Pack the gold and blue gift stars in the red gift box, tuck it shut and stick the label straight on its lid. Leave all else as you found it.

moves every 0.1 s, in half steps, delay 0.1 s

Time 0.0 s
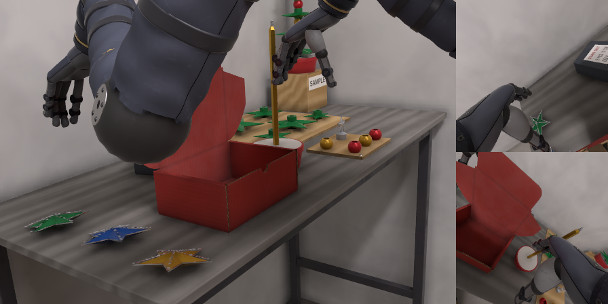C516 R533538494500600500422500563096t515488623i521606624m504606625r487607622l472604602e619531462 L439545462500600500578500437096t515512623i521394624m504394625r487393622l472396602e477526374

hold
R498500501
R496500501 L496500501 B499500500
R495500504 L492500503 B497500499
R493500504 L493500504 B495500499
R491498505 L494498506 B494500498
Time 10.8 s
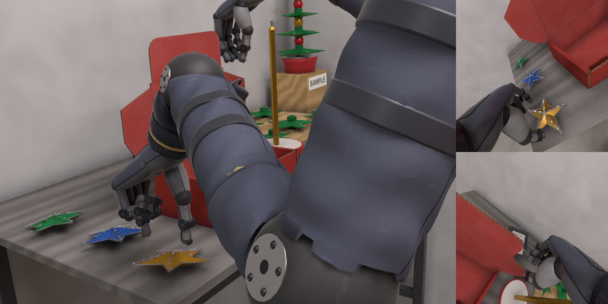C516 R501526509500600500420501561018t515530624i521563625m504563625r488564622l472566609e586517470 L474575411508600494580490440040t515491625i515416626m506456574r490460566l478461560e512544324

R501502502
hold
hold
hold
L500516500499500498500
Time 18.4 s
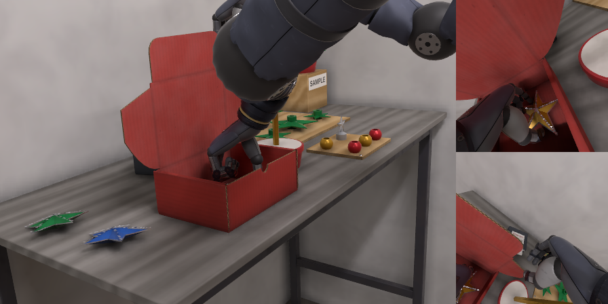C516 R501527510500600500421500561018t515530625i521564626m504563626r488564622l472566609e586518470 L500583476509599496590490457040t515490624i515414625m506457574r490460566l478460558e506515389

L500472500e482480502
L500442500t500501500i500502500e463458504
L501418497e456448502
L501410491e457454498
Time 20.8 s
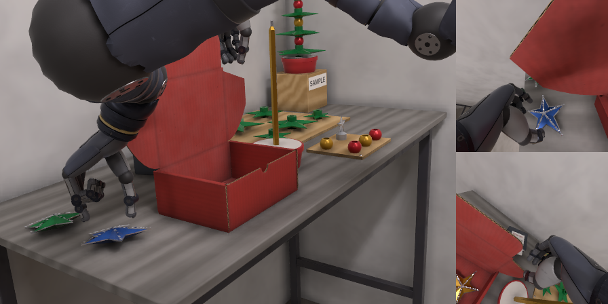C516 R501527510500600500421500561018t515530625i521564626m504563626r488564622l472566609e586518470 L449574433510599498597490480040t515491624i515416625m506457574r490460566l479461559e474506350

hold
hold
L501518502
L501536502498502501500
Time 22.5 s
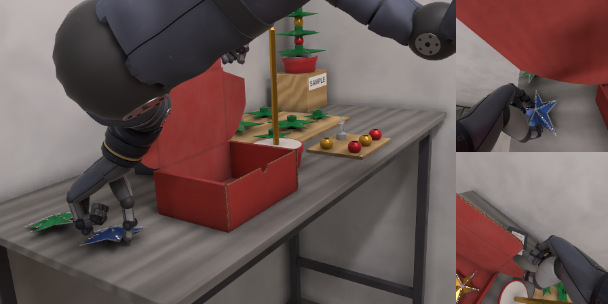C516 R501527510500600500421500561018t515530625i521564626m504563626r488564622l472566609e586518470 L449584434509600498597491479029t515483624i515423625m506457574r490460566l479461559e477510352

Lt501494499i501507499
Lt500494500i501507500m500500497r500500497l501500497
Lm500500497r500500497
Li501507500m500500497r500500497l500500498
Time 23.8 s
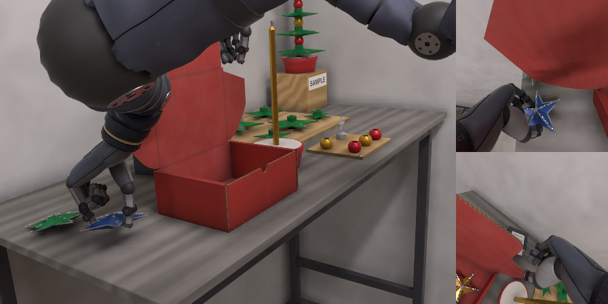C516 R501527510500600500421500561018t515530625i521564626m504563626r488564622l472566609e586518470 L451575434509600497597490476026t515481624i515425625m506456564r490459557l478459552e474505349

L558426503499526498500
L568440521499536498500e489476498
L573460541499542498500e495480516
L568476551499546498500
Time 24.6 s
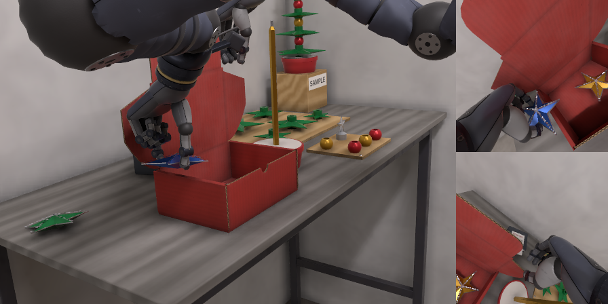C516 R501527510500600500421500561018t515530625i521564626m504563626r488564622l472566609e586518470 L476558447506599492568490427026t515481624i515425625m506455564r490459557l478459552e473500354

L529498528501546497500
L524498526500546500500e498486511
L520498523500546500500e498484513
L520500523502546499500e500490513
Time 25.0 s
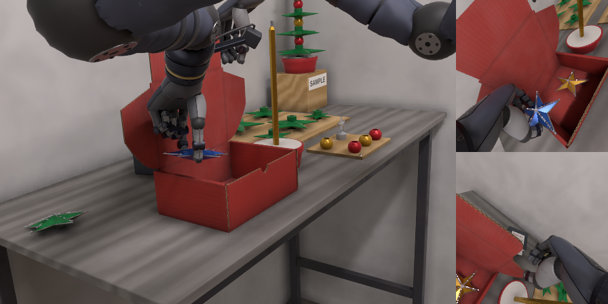C516 R501527510500600500421500561018t515530625i521564626m504563626r488564622l472566609e586518470 L482558453503599490538489408026t515481624i515425625m506455564r490459557l478459552e473497357

L520500521502546499500
L520500521500546500500
L518500521500544500500
L518506521502544499500t502493499i500507499r500499500
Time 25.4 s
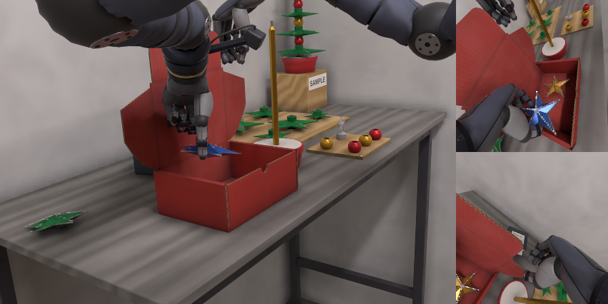C516 R501527510500600500421500561018t515530625i521564626m504563626r488564622l472566609e586518470 L486558458500599489504489401026t515481624i515425625m506455564r490459557l478459552e474496361

L517512520502542499500
L513526513500530500500
L506538506500516500500
L503530501
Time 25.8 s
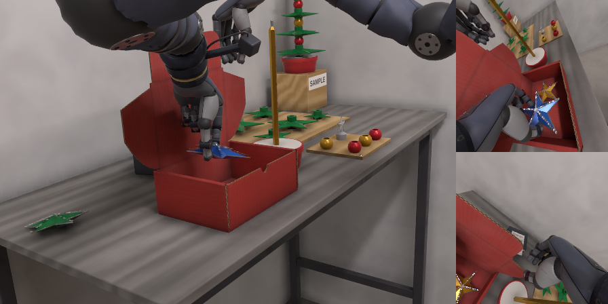C516 R501527510500600500421500561018t515530625i521564626m504563626r488564622l472566609e586518470 L489562461498599490478490403026t516481624i515425625m506455564r490458557l478459552e477499365

hold
Lt499493499
hold
hold
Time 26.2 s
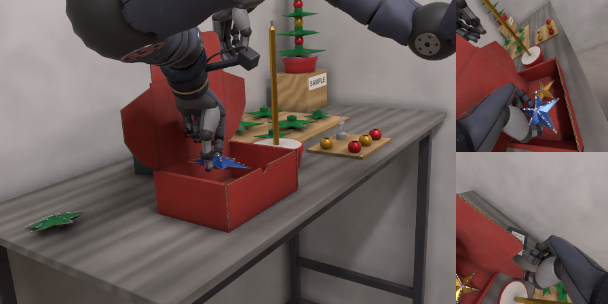C516 R501527510500600500421500561018t515530625i521564626m504563626r488564622l472566609e586518470 L489565462497600490476490403026t516481624i515425625m506455564r490458557l478459552e477500365

L500526500
L500550500
L501562497
L499558498500500500500
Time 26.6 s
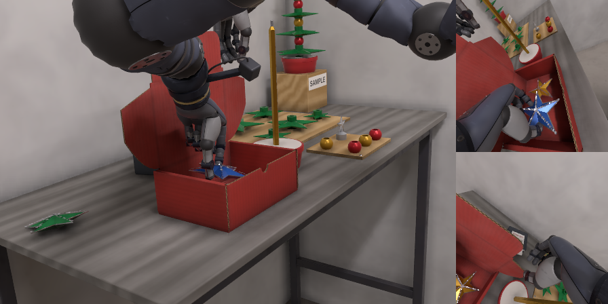C516 R501527510500600500421500561018t515530625i521564626m504563626r488564622l472566609e586518470 L489572462498600490476490403025t515481624i515425625m506455564r490458557l478459552e480504366

L500548500e514516510
L500534500
L500522500
L502516499
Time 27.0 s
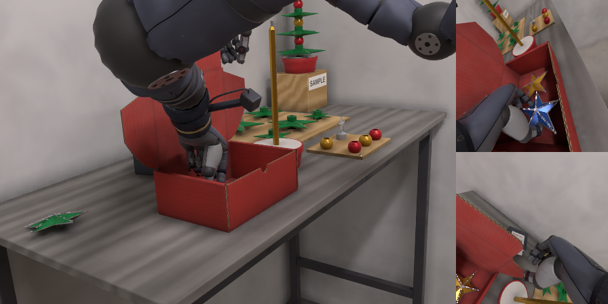C516 R501527510500600500421500561018t515530625i521564626m504563626r488564622l472566609e586518470 L489582461498599490476490403025t515481624i515425625m506455564r490458557l478459552e482507368

L500508500
Lt500495499i501505499
Lt500498500i500502500
Lt500501500i500499500
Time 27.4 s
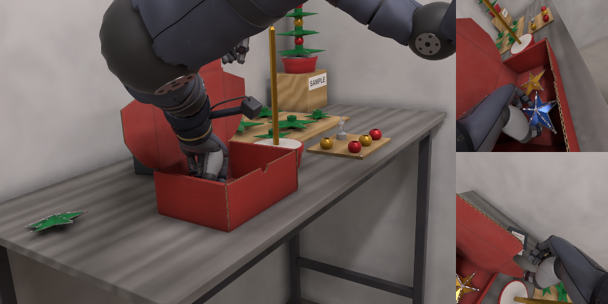C516 R501527510500600500421500561018t515530625i521564626m504563626r488564622l472566609e586518470 L489583461498600490476490403026t515481624i515425625m506455564r490458557l478459552e483508368

Lt500502500i500498500
Lt500503500i500496500
Lt500504500i500495500
Lt500507500i500491500m500501504r500501504l500501503
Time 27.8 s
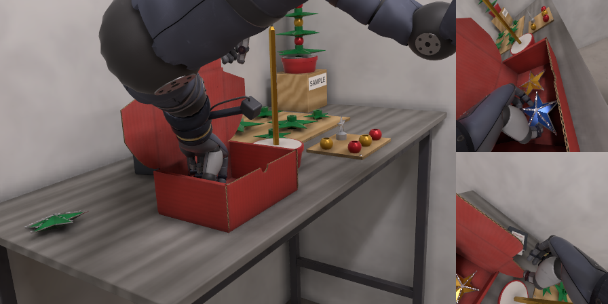C516 R501527510500600500421500561018t515530625i521564626m504563626r488564622l472566609e586518470 L489583461498600490476490403029t515484624i515424625m506455564r490458557l478459552e483508368

Lt500505500i500490500m500501507
Li500491500m500501507
Li500493500m500500505r500500502l501502503
Lm500500503r500500502l501502503
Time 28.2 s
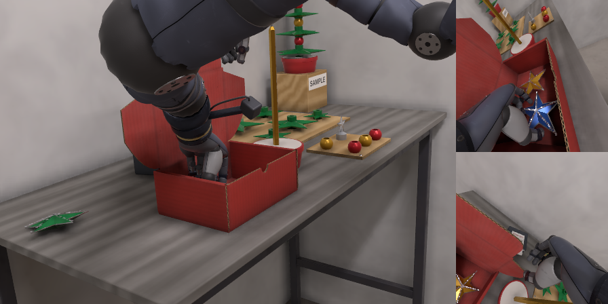C516 R501527510500600500421500561018t515530625i521564626m504563626r488564622l472566609e586518470 L489583461498600490476490403038t515489624i515416625m506457571r490459561l478460555e482508368

Li500497500r500500502l501501503
Lm500500501r500500502
Li500499500r500500502
Lr500500502l500500501
L500496500t500503500i500496500
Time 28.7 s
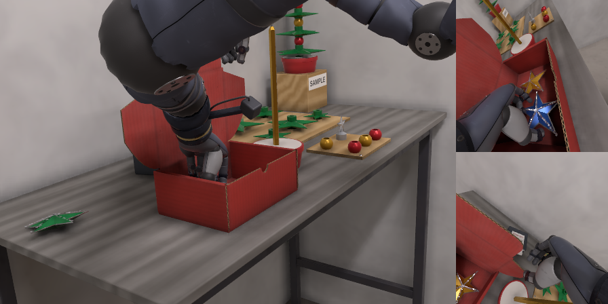C516 R501527510500600500421500561018t515530625i521564626m504563626r488564622l472566609e586518470 L489583461498600490476490403039t515490624i515414625m506457574r490459565l479462558e482508368

L502470499r500501501l500499501
L504436499i500499500
R500500500 L511412494500498500500i500502500
L513400489501494497500t500505500i500498500
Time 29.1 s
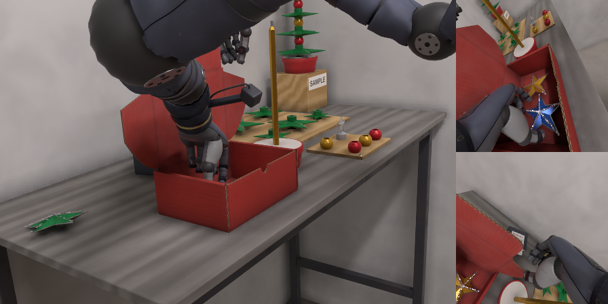C516 R501527510500600500421500561018t515530625i521564626m504563626r488564622l472566609e586518470 L490574461498600490477490403044t515492624i515411625m506457574r490460566l479461559e478503365

R501502497 L506402481503482490500t500514500i500489500e467458465
L491412473506468485500t500518499i500486500e466462450
R500502500 L481428468509460482500t500514498i500487498
L475440469511458482500
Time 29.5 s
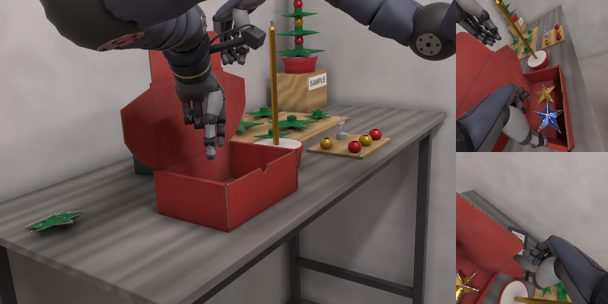C516 R501527510500600500421500561018t515530625i521564626m504563626r488564622l472566609e586518470 L490553457506600495494495400066t515508624i515399625m506457574r490460566l479461560e471495355

L473446471511458482500
R500502500 L475448470510456480500t500501500
L475448470510456480500
L475448470509456482500
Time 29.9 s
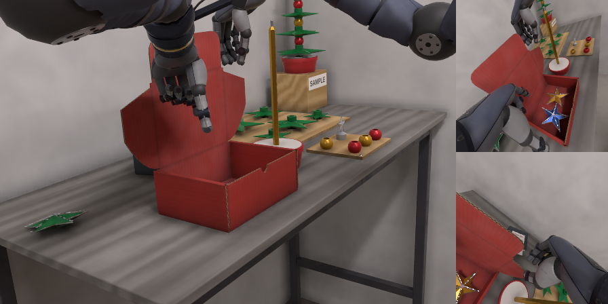C516 R501528510500600500421500561018t515530625i521564626m504563626r488564622l472566609e586518470 L485541450520598508527502404072t515513623i515395623m506457574r490460566l479461560e468494342

R500500500 L471450472509456482500
L468454475510458480500
R500502500 L460462482511460482500
L449472492509460484500e497492478
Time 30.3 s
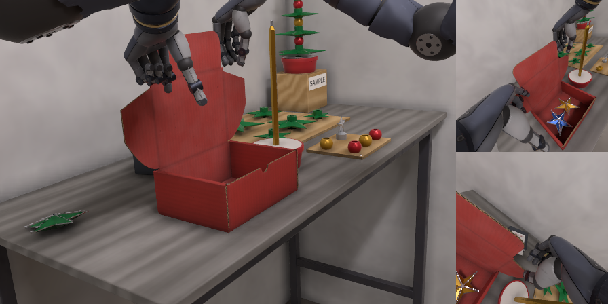C516 R501528510500600500421500561018t515530625i521564626m504563626r488564622l472566609e586518470 L479530445529593524557503418072t515512623i515394623m506457574r490460566l479461560e467493332

R500502500 L431488509508466485500
L417504524506472487500
L421514529505478490500
R500502500 L433514527504482494500
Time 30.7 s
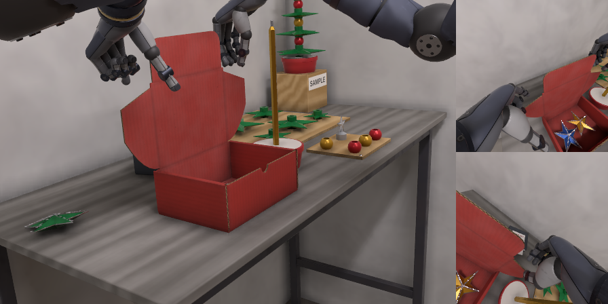C516 R501528510500600500421500561018t515530625i521564626m504563626r488564622l472566609e586518470 L463528448531588536575500434072t515512623i515394623m506457574r490460566l479461560e467494334

L463508517
L489504504500496500500
hold
hold
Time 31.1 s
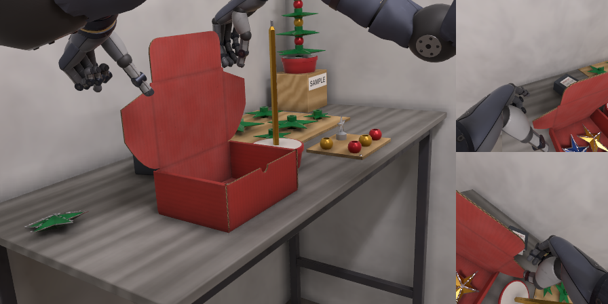C516 R501528510500600500421500561018t515530625i521564626m504563626r488564622l472566609e586518470 L456530451531587539580499439072t515512623i515394623m506457574r490460566l479461560e468494336

hold
hold
hold
L502498499
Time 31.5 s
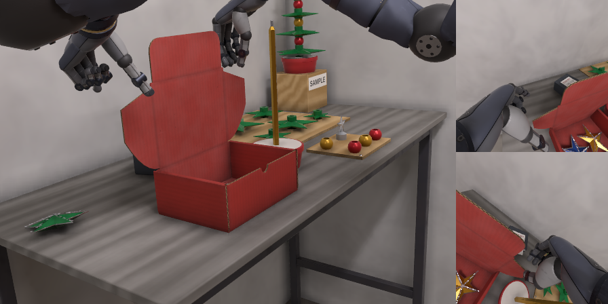C516 R501528510500600500421500561018t515530625i521564626m504563626r488564622l472566609e586518470 L456530451531587539580499439072t515512623i515394623m506457574r490460566l479461560e468494336

Li501500500m500500504r500500501
Li503500501m499497521r500501514l501502505
Li505500501m498476542r498489539l501500525
L500500500i505500501m498445544r497454553l497477545
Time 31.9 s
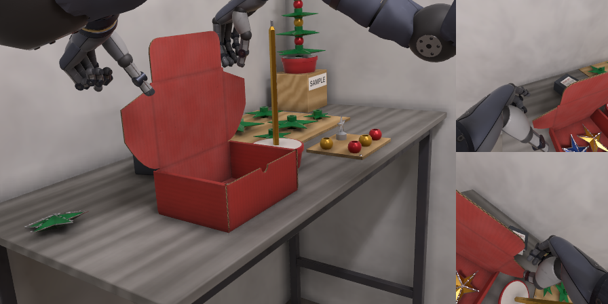C516 R501528510500600500421500561018t515530625i521564626m504563626r488564622l472566609e586518470 L456530451530587539580499439074t515512623i518394624m505453598r490461584l480464568e468494336

Lm499448528r496439539l492442538
Lm500462508r500451515l492438516
Lm500483500r501475500l496462499
Lr501488498l500487495
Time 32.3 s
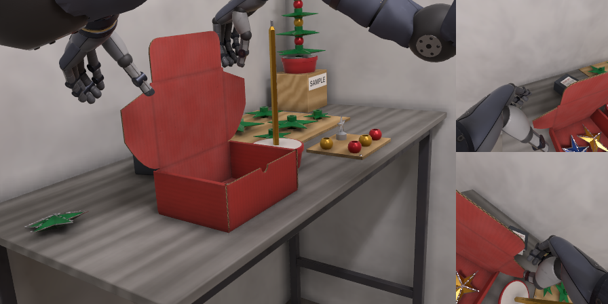C516 R501528510500600500421500561018t515530625i521564626m504563626r488564622l472566609e586518470 L456530451530587539580499439096t515512623i521395624m504397626r488400623l471401605e468494336

Lt500496501i500507501m500504499r500501499l501506503
R500502500 L503502501t500489501i500515501m500512500r500510499l501505503
R500506500 L503504503t500485501i500514501m500512500r500511500l500506503
R501508502 L503506503500502500500t500487500i500511500m500512500r500511500l500510502
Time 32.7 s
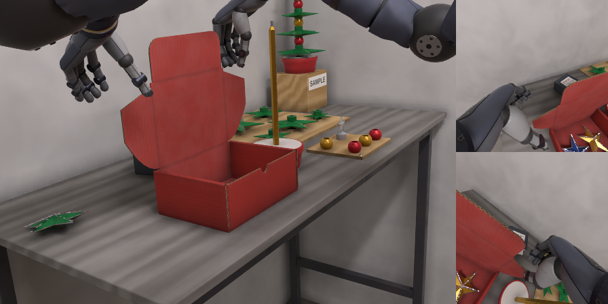C516 R501529510500600500421500561018t515530625i521564626m504563626r488564622l472566609e586519470 L456530451530587539580500439080t515502624i521408626m504405625r488405622l472406607e468495337

R501508502 L503508503t500488500i500511500m500512500r500512500l500509502
R502508499 L503508503t500487500i500511500m500512500r500512500l500512501
R502508499 L503508503503500501500t500487500i500511500m500512500r500512500l500513500
R500506500 L503506501t500489500i500512500m500512500r500512500l500512500
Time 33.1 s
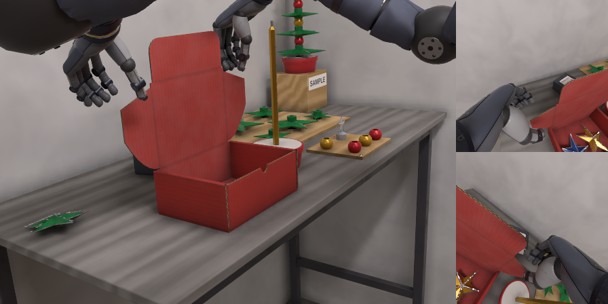C516 R501531510500600500421500561018t515530625i521564626m504563626r488564622l472566609e587520469 L457532452531587540579500439050t515486624i521422626m504420625r488420622l472421609e468496337

R500506500 L503506501t500491500i500513500m500512500r500512500l500511500
R500508500 L501504502t500491500i500511500m500512500r500512500l500505500
R500508500 L501506504t500490500m500505500r500505500l500505500
R500506500 L503506503t500497500m500505500r500505500l500504500
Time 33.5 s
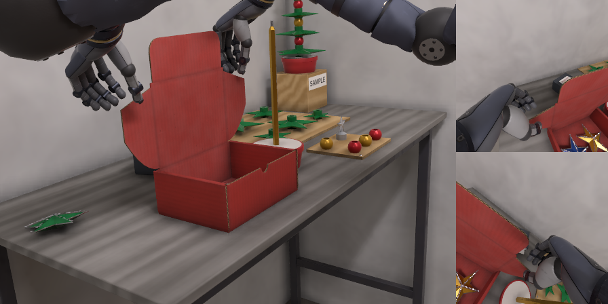C516 R501532510500600500421500561018t515530625i521564626m504563626r488564622l472566609e587520469 L457533453530586540579501439025t515474625i521435626m504434625r488434622l472431609e469496337

R500504500 L503506503t500496500m500503500
R502506499 L503504501t500498499i500502499m500501499
R502506499 L503504501t501492498i500505499m500502499
R500506500 L503504503t500499500i500501500m500501500
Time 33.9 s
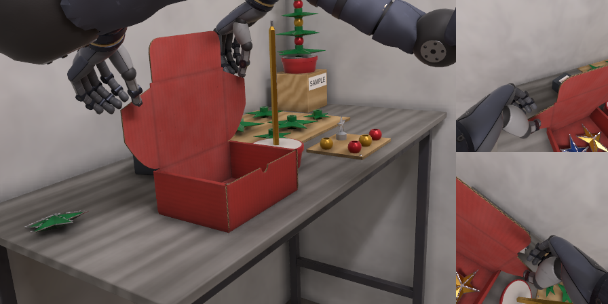C516 R502534510500600500421500561018t515530625i521564626m504563626r488564622l472566609e588521469 L458534453530587540579501439018t515469624i521438625m504436625r488436622l472434609e469497338

R500506500 L503506503t500496499i500502499m500502500
R500506500 L501506504t500493498i500503499m500503500
R500506500 L501506504t500501501i500498501m500500501
R500506500 L503504501i500496501
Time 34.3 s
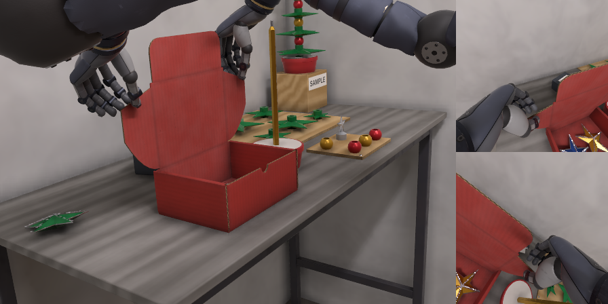C516 R501535510500600500421500561018t515530625i521564626m504563626r488564622l472566609e588521469 L458536454530586540579501439010t516464623i521440625m504438625r488436622l472434609e469498339

R500506500 L503504501
R502506499 L503506501m500499500
R502506499 L503506503
R500506500 L503506503
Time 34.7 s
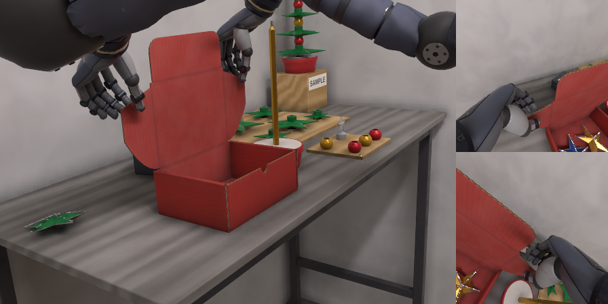C516 R502537510500600500421500561018t515530625i521564626m504563626r488564622l472566609e588522468 L459537454530586540579501439018t515469625i521436625m504437626r488436622l472434609e469498339

R500506500
R500506500 L501504502
R500504500 L501504502
L503504501
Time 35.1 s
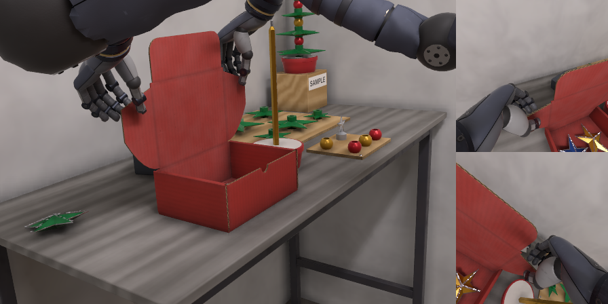C516 R501538510500600500421500561018t515530625i521564626m504563626r488564622l472566609e588522468 L459538455530586540579501439018t515469625i521436625m504437626r488436622l472434609e470499339

R500502500
hold
Rt500505500i500495500m500495500r500495500l500495500 Lt500495500i500504500m500505500r500505500l501505500
Rt500506500 Lt500494500i500505500m500506500
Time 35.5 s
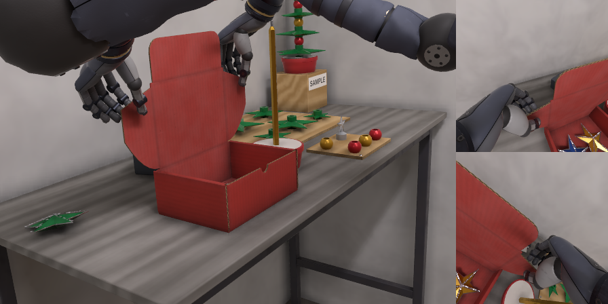C516 R501538510500600500421500561016t515531625i521563626m504562626r488563622l472565609e588522468 L459538455530586540579501439016t515468625i521437625m504438626r488437622l472435609e470499339

Rt500506500i500494500m500494500r500494500l500494500 Lt500494500i500505500m500506500r500506500l500506500
Rt500505500i500494500m500494500r500494500l500494500 Lt500494500i500505500m500506500r500506500l500505500
Rt500505500i500494500m500494500r500494500l500494500 Lt500495500i500505500m500506500r500506500l500505500
Rt500505500i500494500m500494500r500494500l501494500 Lt500495500i500505500m500506500r500506500l500506500
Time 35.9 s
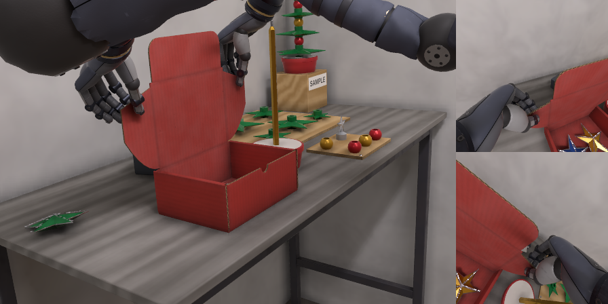C516 R501538510500600500421500561002t515538625i521555626m504554626r487555622l472557609e588522468 L459538455530586540579501439002t515461625i521444626m504445626r488445622l472443609e470499339

Rt500502499i500498499m500499499r500494500l501493500 Lt500498499i500506500m500501499
Rt501510496i500495498m500498498 Lt500492497i500502499m500502498r500505499l500505500
Rt502518492i499492496m500497497r500497499 Lt501484494i499505497m500504497r500502499
Rt502523490i499490495m500495497r501496498 Lt502476490i499508495m500506497r500503499
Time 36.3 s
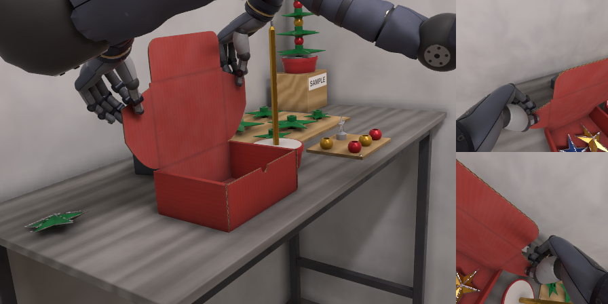C516 R501538510500600500420500561000t515539624i521553625m504553625r487551623l473550609e588522468 L459538455530586540579501439000t515461625i521446625m504447625r487448622l472449610e470499339

Lt502476490i499510495r501503498
Rt502521492i499489496 Lt502478491r501504498
Rt502520492i499489496m501495498 Li500511496m501507497
R502498499500504500500 L501500497499496498500r500503499
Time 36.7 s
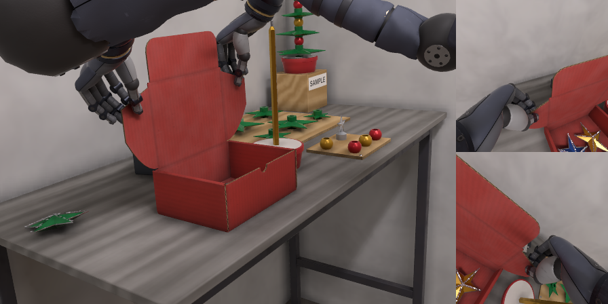C516 R501538510500600500420500561000t516540624i521553625m504552625r487551622l473550609e588522468 L459538455530587540579501439000t516459624i521446625m503447625r488448622l472449609e470499340

R508498493500524500500e508498506 L510500492499478498500e501502497
R514498487498544501500e509504501 L521500488498458501500
R519500481491556511500e509516489 L530500488498444501500
R518500477485560524500e516524484 L533500491500438500500r501505498
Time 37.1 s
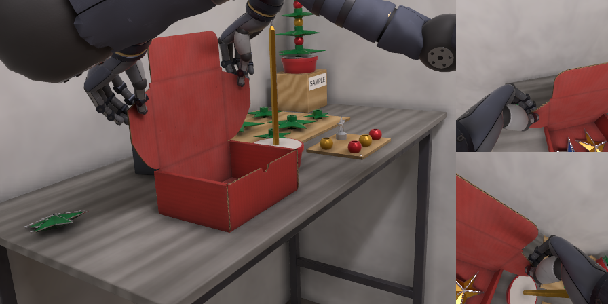C516 R504538507496600498441500581000t515540624i521553625m504553625r487551622l473550609e590524467 L463538453519587546593500462000t516459624i522446625m504447625r487448622l472449609e471502341

R515500476483556531500e521530480 L533500497502442499500
R512502473484550533500e526528483 L535500503502450499500
R506502468486540534500e526530478 L536500507500460500500
R502502468490530533500 L535500511500468500500
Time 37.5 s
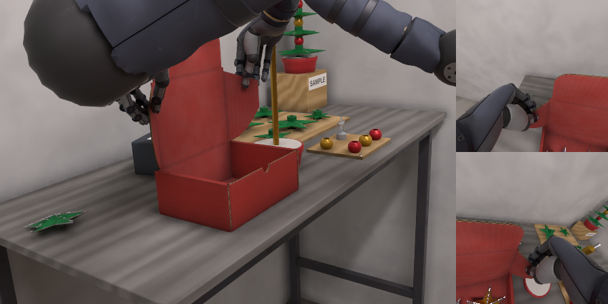C516 R506538502471595493475499597000t515541624i520555626m504552624r488549621l473550609e596530463 L468538453499586550600501500000t516459624i522445625m504447625r487449622l472449609e475507350

R495502468492522532500t501519492i500486494 L531500517499478498500
R492502469494514532500e525528473 L528500520499486498500t501479491i498513494m501506497
R486502471496508520500t499517492i499485494m500498499e518514490 L524500521499492498500
R485500475499504509500e502502499 L522502520500496500500t500480491i499514494m500504498
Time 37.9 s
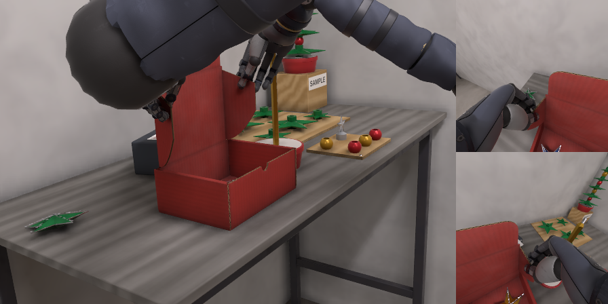C516 R505538497452587495490500599000t519542624i521559627m504550624r488547621l473550609e600536458 L473538455492586550599500515000t517458624i521442626m505448625r488453620l472449609e479509359

R490500478499500504500t496517493e501502497 L519504513
R499504479501498504500 L522506503503502501500
R510510473504496505500t494516493i501481493m500499500r500499500 L530512494503504503500t497481492m500502500
R519518468505496509500 L538518487506504506500
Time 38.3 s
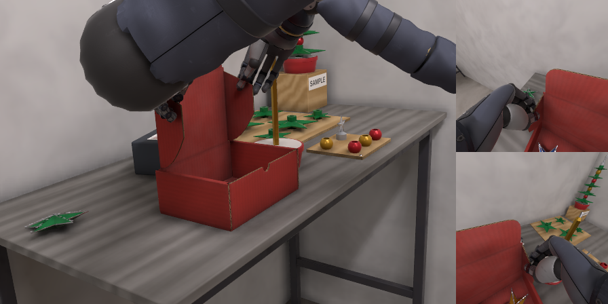C516 R506539494449586498492497600000t519542624i519560627m504551624r488547621l473550609e603537457 L476539455489585551598503518000t519458624i522441626m504449625r488453620l472449609e480511360

R526526466509496514500 L542526481510504511500
R530534463513494521500t493515493 L544536479514506516500
R528542463517494524500 L544544479516506522500t495481491m501502498e513532477
R526548464519494525500 L542552481519506525500e516532480
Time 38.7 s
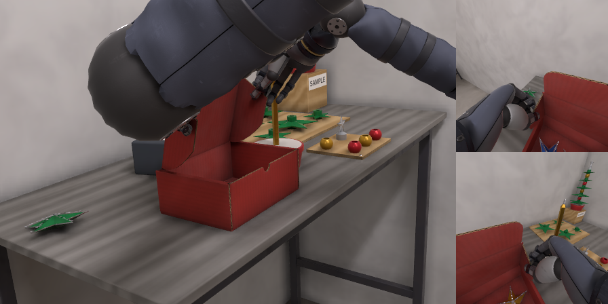C516 R514545489437578508494485599000t519542624i521560627m504550624r488546621l473550609e618544449 L483544450477577560597515519000t518458624i522441626m504449625r488453620l472449609e483517354

R520552466520494527500t492515493m500497498r500499500 L537556485519506525500
R517558469520494527500 L533560487518504523500
R514560474519494525500 L528564488517504524500t493482492i498518494m500502500
R509558476517494524500e539510434 L523560492516506522500
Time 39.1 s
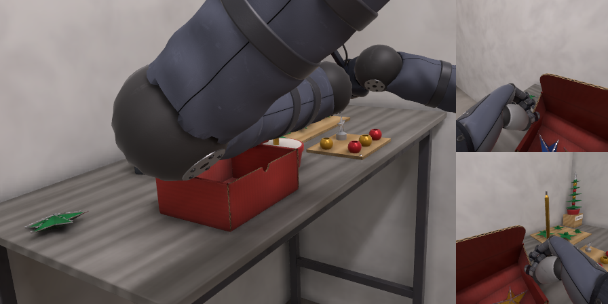C516 R519554485423561519499469595000t517540624i521559627m504549623r488545621l473550609e633549435 L489554446462560571592532523000t519458624i522439626m505449625r488453620l472449609e488525351

R502552480511494513500 L516552499509506514500e530534483
R497540484504494505500t495514495i500486496m500499500r500501500 L513540502501506504500t495486494i499514495m500502499e525528485
R494524489t498505499i500495499r500501500 L510524503t499495498i500505498m500501499
Rt501500500i500500499m500501500l500501500 L506512506t501501500i501500500m500500499r500499500l500499500
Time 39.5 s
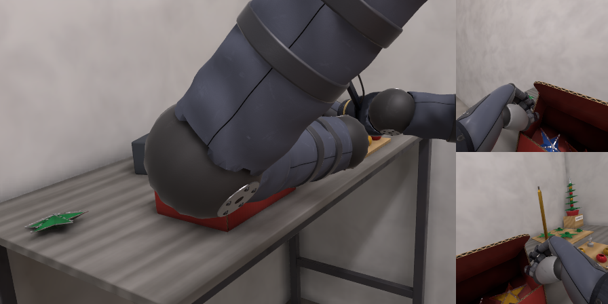C516 R520561483418553521501464593000t517539625i521560627m504549623r488546621l473550609e636550427 L490561444458553574590537524001t517458624i520438626m504447626r488453620l472449609e493530348

Rt500498499i499501499m500503500r500502500l500503500 Lt501502500i501499500m500499499r500497500l500497500
Rt499497499i500502499m500504500r500503500l500504500 L504506505497504499500t500503500i501498500m500497500r500496500l500496500
Rt499496499i500502499m500505500r500504500l500505500 L501504504t499504500i500498499m500495500r500495500l500495500
Rt498488500i500507499m500513501r500516501l500516500 Lt498513500i500493498m500487500r500484501l500484500
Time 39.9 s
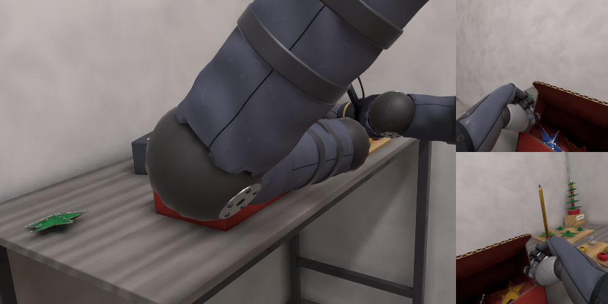C516 R520561483418554520499464593008t517536624i521565627m504553623r488549621l473554609e636550427 L491561445460553574590536523008t519462624i521433627m504445625r488449620l472445609e493530348

Ri500507499m500514502r500520501l500513500 Lt497513500i500492498m500487500l500487500
Ri500505499m500512502r500515500 Lr500488501l500492500
Ri501501498r500507500l500506500 Li500498499r500494500l500495500
Rt499499500i501498499 Li500504500
